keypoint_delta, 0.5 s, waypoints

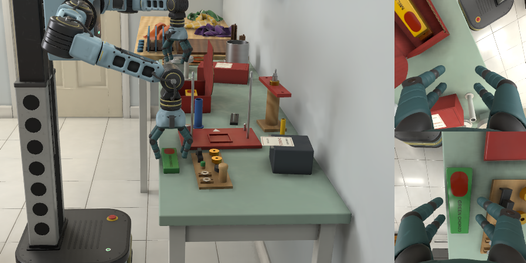R -62 609 1459, 0 100 0, 99 0 11, 60, tips 18 -38 131, 19 38 131, -19 38 131, -19 -37 131. L -72 510 2215, 0 100 0, -90 0 43, 52, tips 19 34 131, 19 -34 131, -19 -34 131, -19 34 131. Base. Camera 644, 1 35 94, 100 -2 0

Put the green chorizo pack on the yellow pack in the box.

R500518499505500501496500500t500502500i500498500m500498500r500502500 L500499500496501502504501498t500501500i500500500m500499500r500500500 B500501500
